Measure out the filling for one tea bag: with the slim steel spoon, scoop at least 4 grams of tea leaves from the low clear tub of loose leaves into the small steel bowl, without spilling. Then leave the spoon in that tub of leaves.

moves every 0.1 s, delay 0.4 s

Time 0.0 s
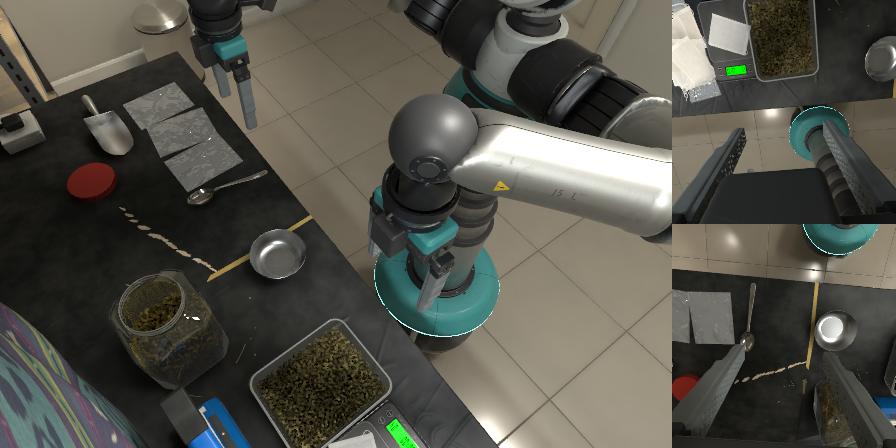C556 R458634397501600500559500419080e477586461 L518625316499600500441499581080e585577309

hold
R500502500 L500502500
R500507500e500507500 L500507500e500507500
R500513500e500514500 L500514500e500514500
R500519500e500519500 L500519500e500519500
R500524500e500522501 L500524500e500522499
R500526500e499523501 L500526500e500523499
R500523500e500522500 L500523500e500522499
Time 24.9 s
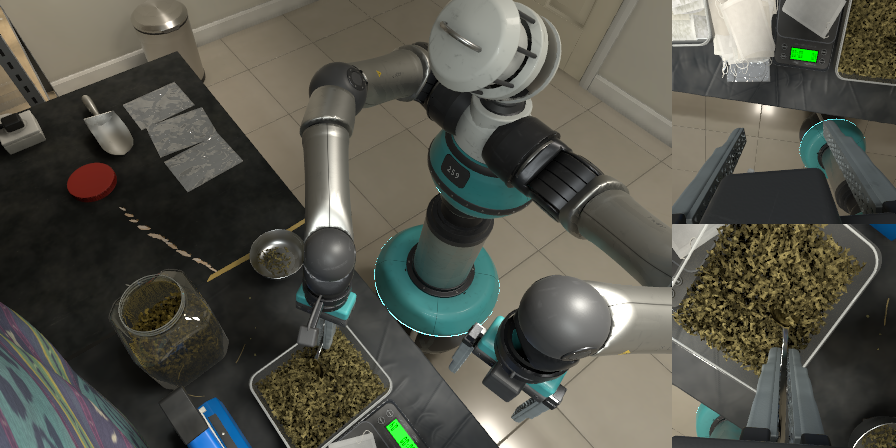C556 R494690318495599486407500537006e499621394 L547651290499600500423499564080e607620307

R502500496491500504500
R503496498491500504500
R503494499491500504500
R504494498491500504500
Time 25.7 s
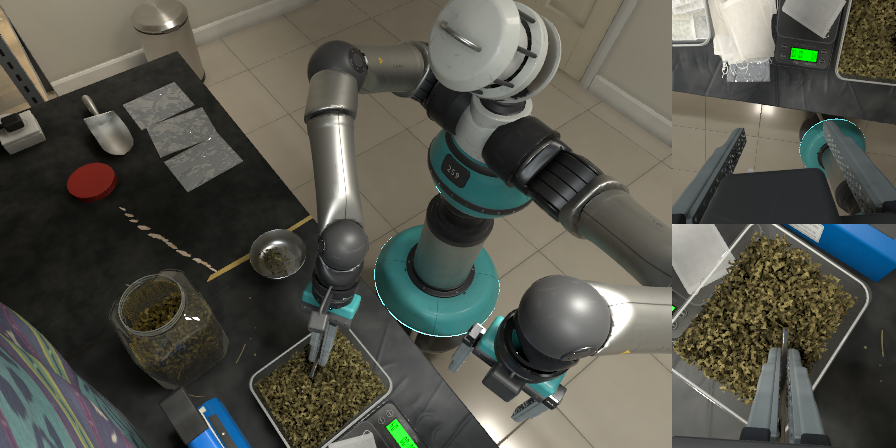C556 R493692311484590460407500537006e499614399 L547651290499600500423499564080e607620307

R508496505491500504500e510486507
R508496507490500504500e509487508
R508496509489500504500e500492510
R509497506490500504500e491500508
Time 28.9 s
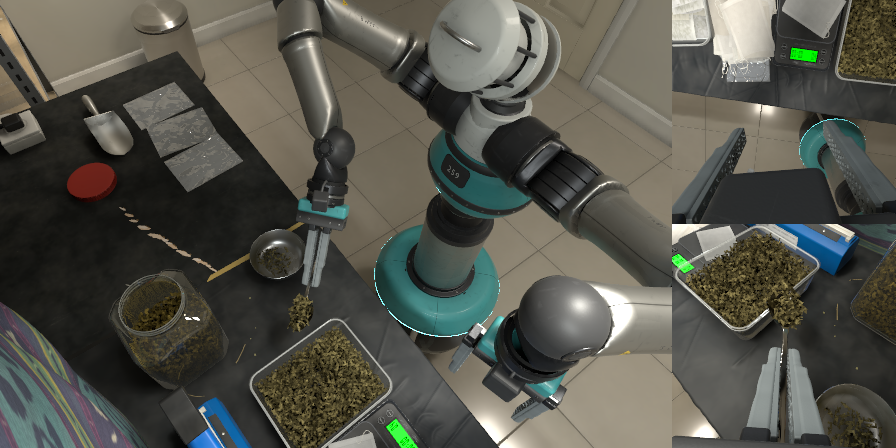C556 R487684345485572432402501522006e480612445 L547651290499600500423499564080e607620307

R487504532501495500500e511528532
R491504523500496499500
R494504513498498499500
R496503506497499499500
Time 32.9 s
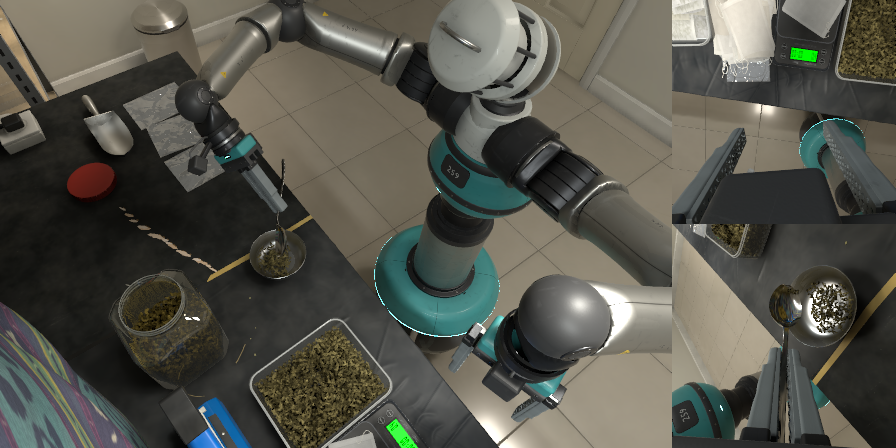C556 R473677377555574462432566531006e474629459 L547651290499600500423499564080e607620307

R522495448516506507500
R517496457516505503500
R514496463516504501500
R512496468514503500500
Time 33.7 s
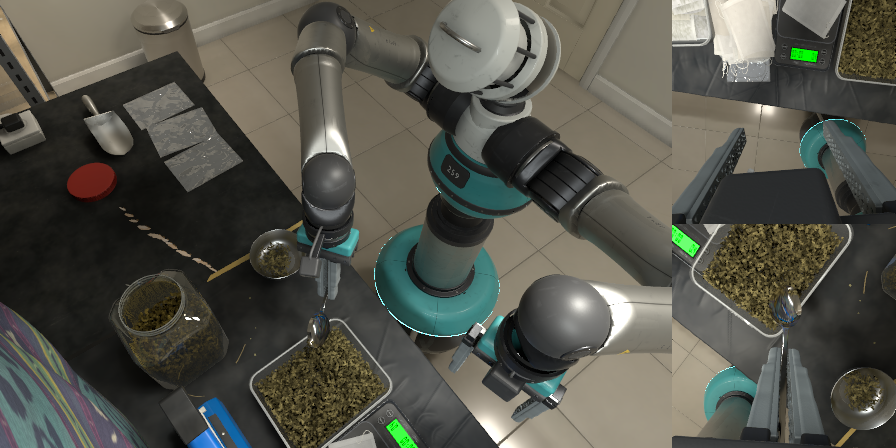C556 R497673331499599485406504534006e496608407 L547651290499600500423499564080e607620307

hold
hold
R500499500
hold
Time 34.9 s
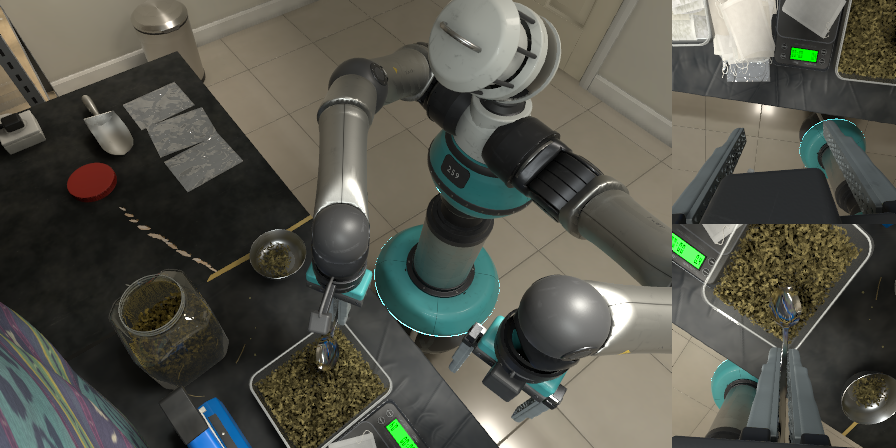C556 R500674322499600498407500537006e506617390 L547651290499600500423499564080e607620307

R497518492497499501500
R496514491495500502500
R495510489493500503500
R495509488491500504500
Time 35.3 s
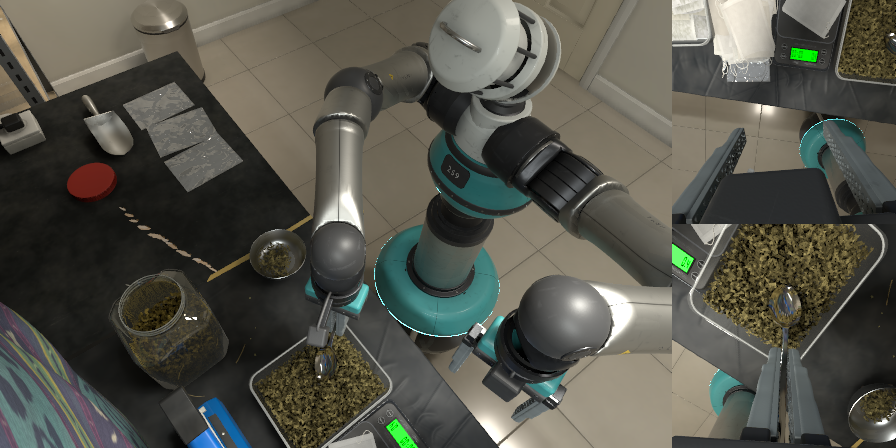C556 R499682320499600498407500537006e505621389 L547651290499600500423499564080e607620307

R495508487490500504500
R494507487491500504500
R494506487492500503500
R495504488492500503500
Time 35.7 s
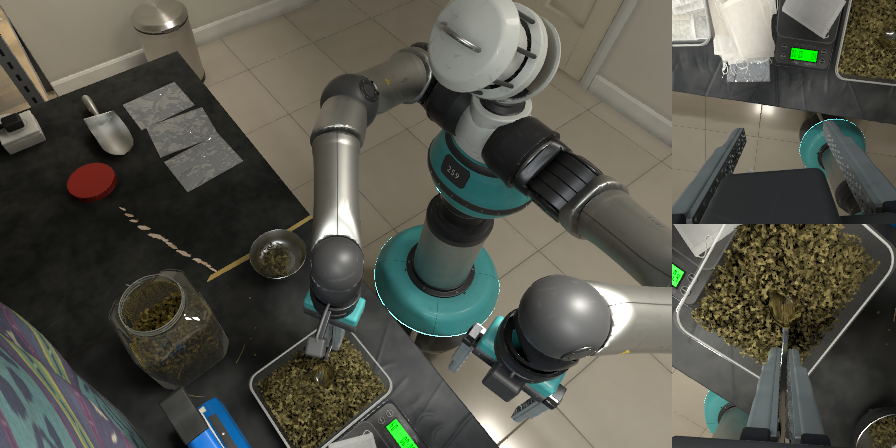C556 R498689316496600491407500537006e503623389 L547651290499600500423499564080e607620307

R495503490492500503500
R497501493492500504500e500490506
R499499496491500504500
R501496498490500504500
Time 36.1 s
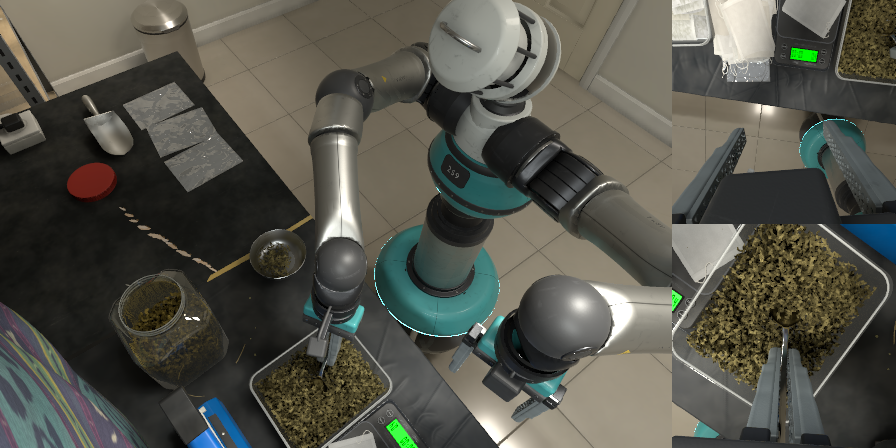C556 R496692311491597478407500537006e501622391 L547651290499600500423499564080e607620307

R501495500490500504500
R501494501491500504500
R503494502492500504500e501486510
R504495503492500503500e502488509
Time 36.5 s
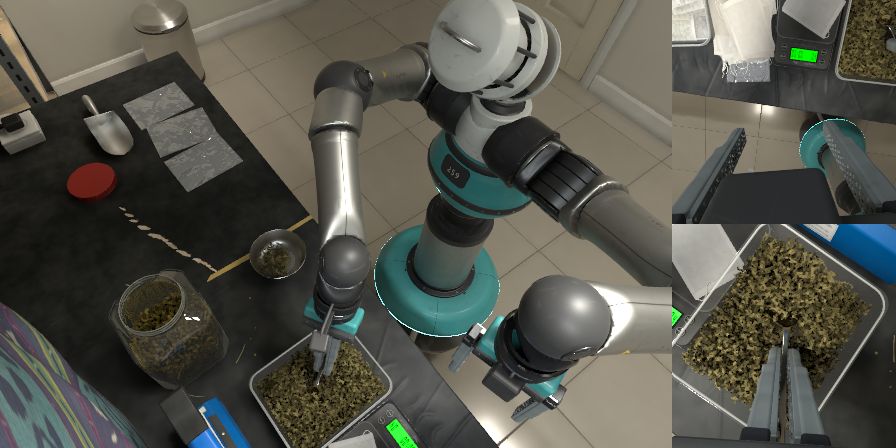C556 R494693308487594468407500537006e501619393 L547651290499600500423499564080e607620307

R504496504492500503500e504487509
R505496506492500503500e505486509
R506495507491500504500e506485509
R506495511490500505500e505486511
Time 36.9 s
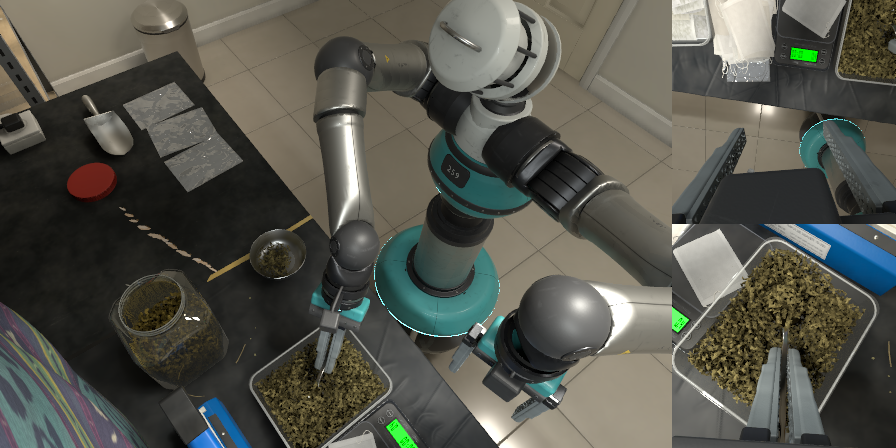C556 R495691308482587455407500537006e501612398 L547651290499600500423499564080e607620306

R507496513490500504500e499490513
R509497511491500503500e494497510
R510497506492500503500e493501506
R501498504e493502506
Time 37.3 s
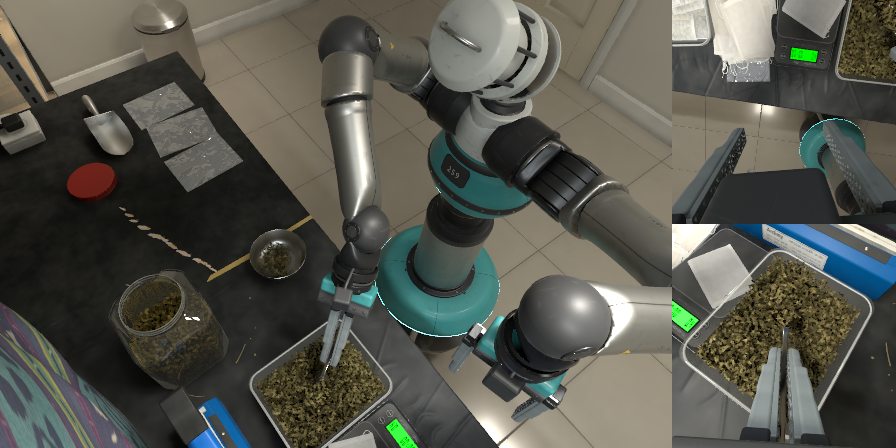C556 R497689310477579443407500537006e503606402 L547651290499600500423499564080e607620307

R491498505e493501507
R497497501502500499500e500498503
R507496497505500498500e506497497
R503497499e502498500
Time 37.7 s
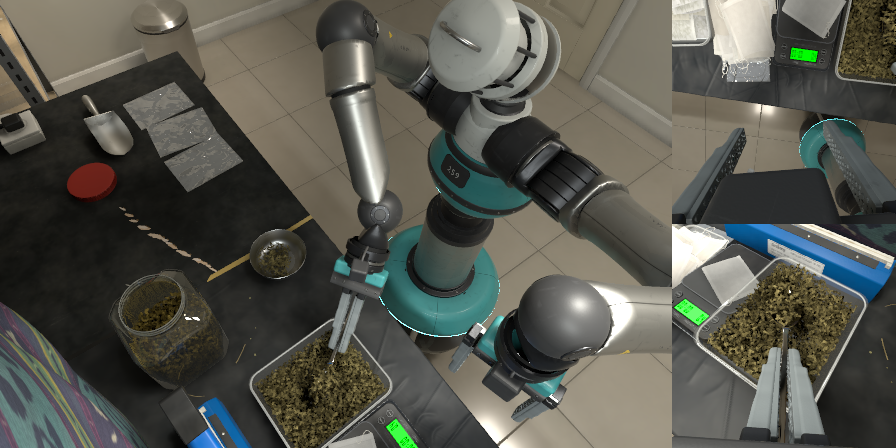C556 R501687315473569433407500537006e501604406 L547651290499600500423499564080e607620307

R492499503e491503506
R494500503e488506506
R502500499e493505501
R505500498e498503498
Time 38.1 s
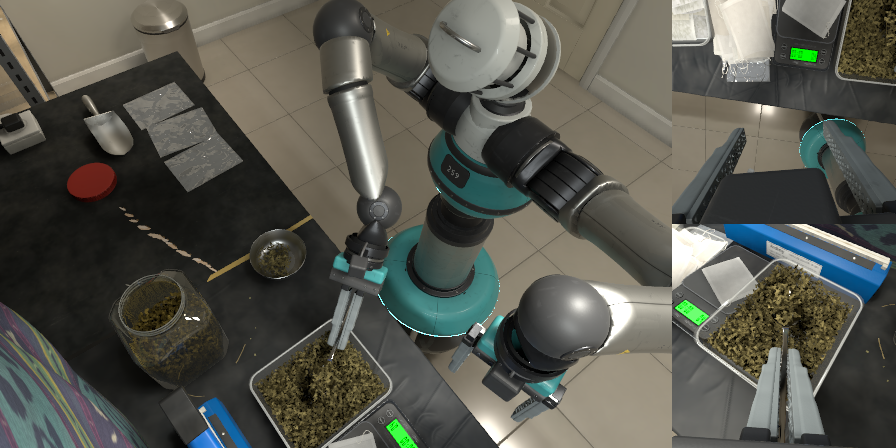C556 R500686316474571435407500537006e501603407 L548651290499600500423499564080e607620307

hold
hold
hold
hold
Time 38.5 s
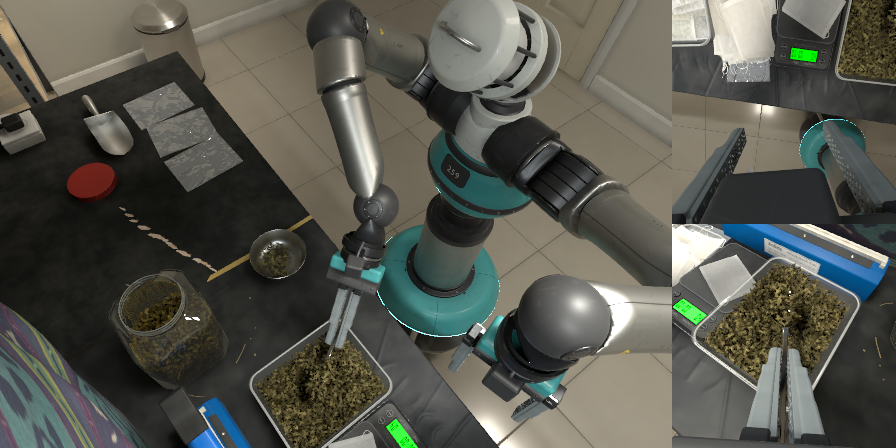C556 R499686316474572435407500537006e498605409 L547651290499600500423499564080e607620306

hold
R499500502498500499500
R498501504496500499500
R496501510497498499500
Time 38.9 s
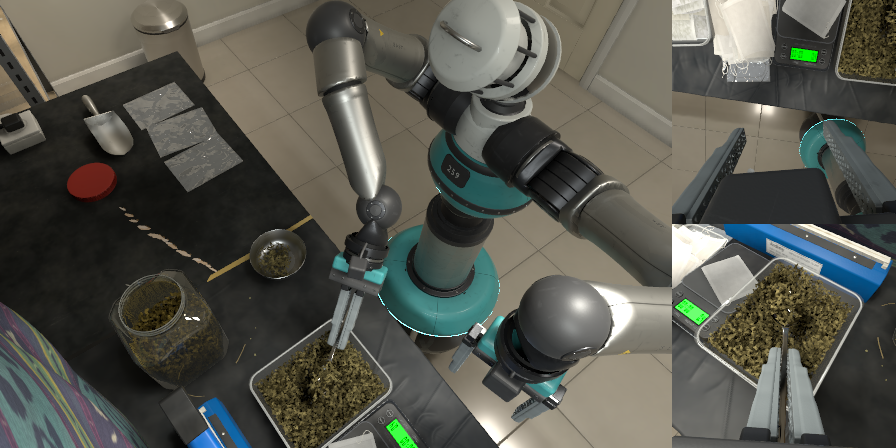C556 R500686316474572435407500537006e498605408 L547651290499600500423499564080e607620306

R493499517498497499500
R488497528500496500500e488495531
R485497538501494500500e485497541
R482496547502493501500e476506556
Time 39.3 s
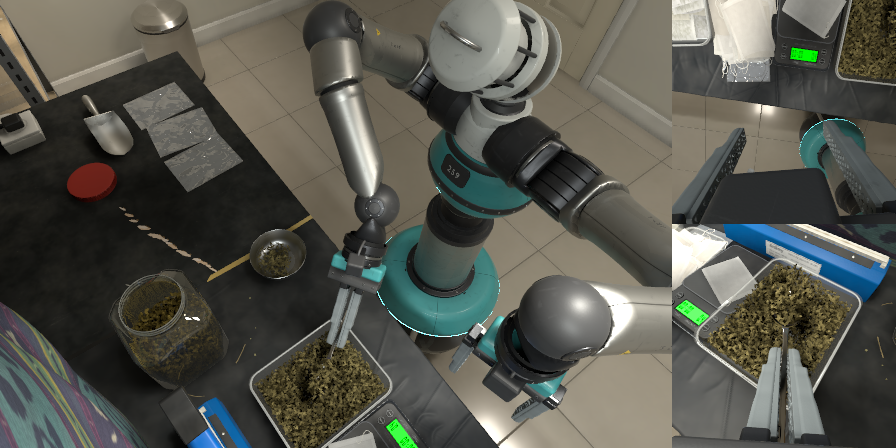C556 R499686317475570433407502537006e496606410 L547651290499600500423499564080e607620306

R477497554503492501500e473517568
R475498559505491501500e478524576
R475499561505491501500e486531579
R476500560504491501500e493540577
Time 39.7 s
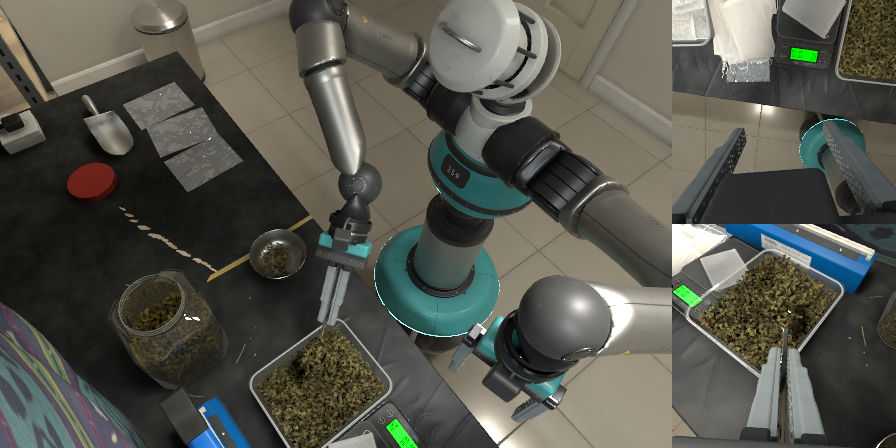C556 R495685325479569431405502532006e489606423 L547651290499600500423499564080e607620307

R477503557504491501500e500547571
R479504550504492501500e507542557
R482504542503493500500e511535543
R487503532501495499500e511528531
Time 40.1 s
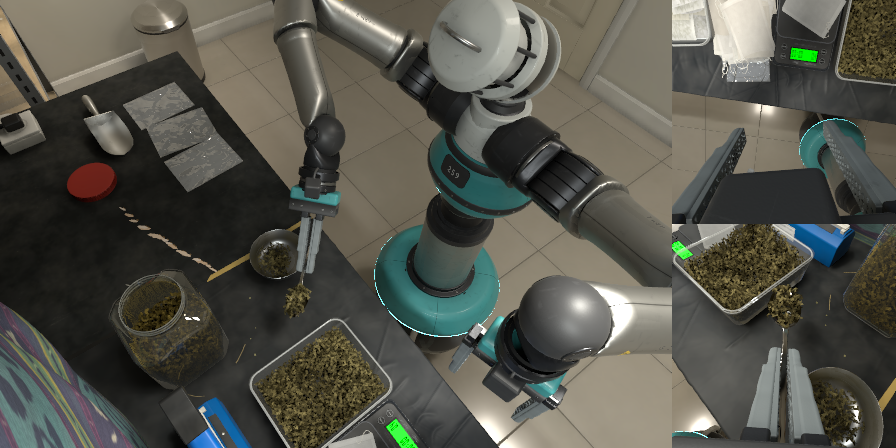C556 R484684352487573433402500519006e479615454 L547651290499600500423499564080e607620306

R491503523500496499500
R494503513498498500500
R496503506497499499500
R499502503
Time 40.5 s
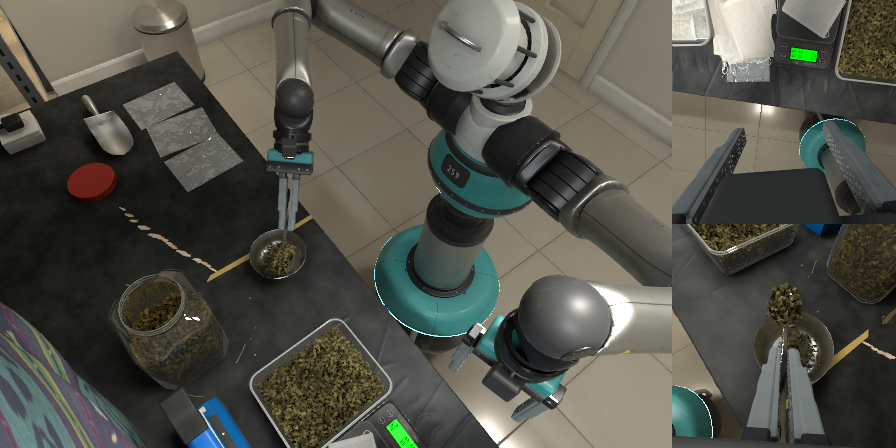C556 R475685373494575434400498507006e481633479 L547651290499600500423499564080e607620306

R499501501499500500500
hold
hold
hold
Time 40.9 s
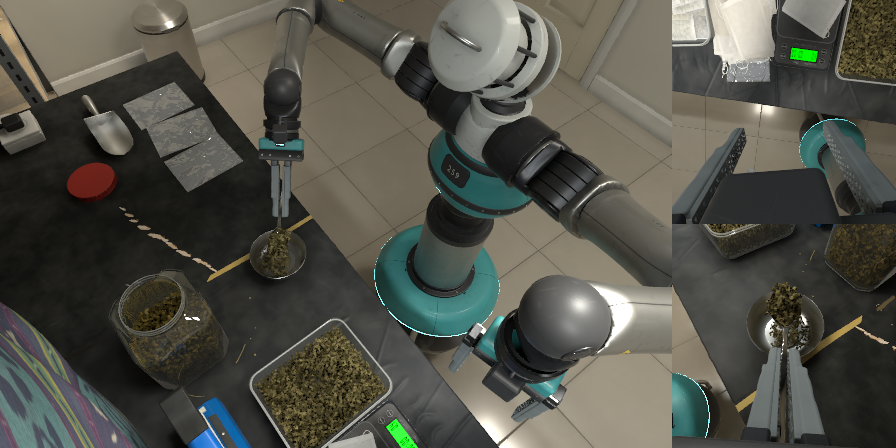C556 R472686379497574433400499503006e484640487 L547651290499600500423499564080e607620306

hold
hold
R501500500503500496500
R502501500507500490500
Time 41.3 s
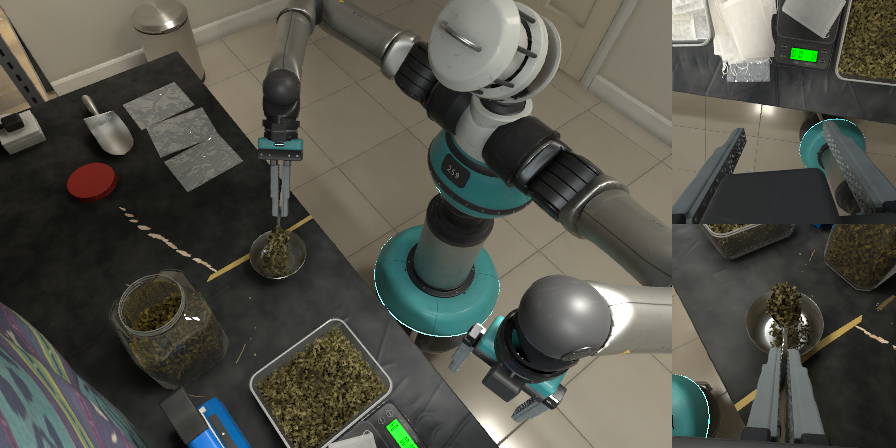C556 R472686380498573432400500503006e484640487 L547651290499600500423499564080e607620307

R502502500513501484500
R503502500516503479500
R504501499517505476500
R504499499517507473500
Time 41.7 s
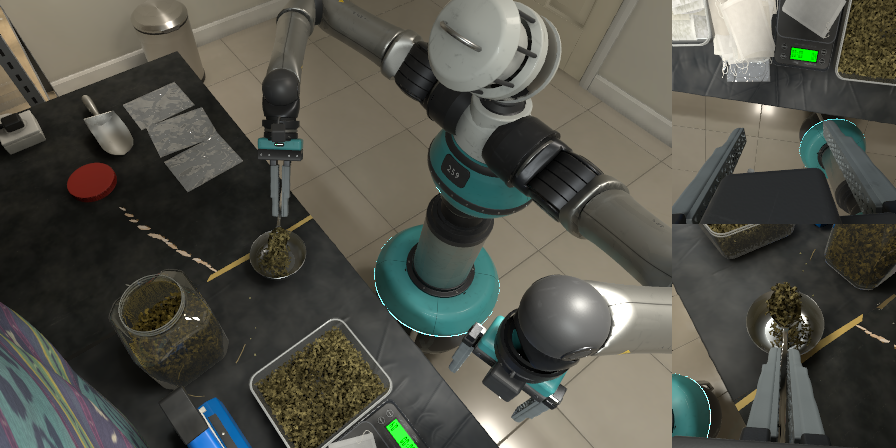C556 R472686380499574433400502503006e484640487 L547651290499600500423499564080e607620306

R504496498518509469500e486489459
R503494497519510465500e487494457
R503493497518513464500e488502460
R502494497516516465500e490510468
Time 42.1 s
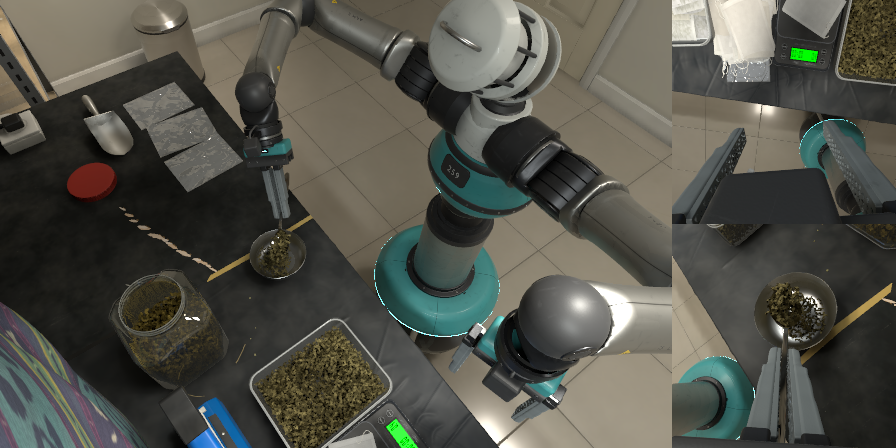C556 R473687380520585450405529510006e478634475 L547651290499600500423499564080e607620306

R501494497514518466500e492514477
R500494497513519467500
R500495498511520470500
R500496499510519474500
